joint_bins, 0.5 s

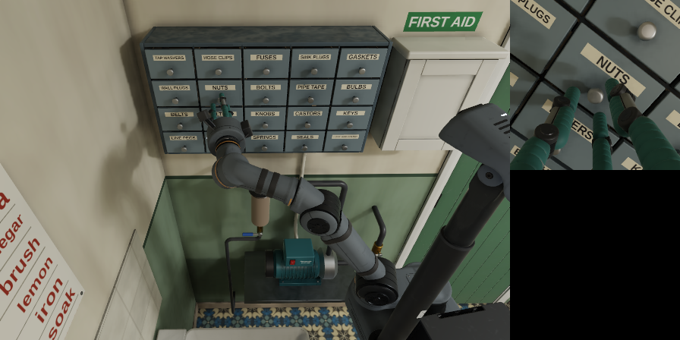R joints -86 20 32 46 -111 78 157, 535 520 1694, 100 -1 7, -7 -18 98, 35. Torso joints 986. Base. Camera -330 565 2146, 76 -13 -64, -17 -99 0

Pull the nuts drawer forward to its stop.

137 123 135 115 133 124 122 70 128 128 128 128
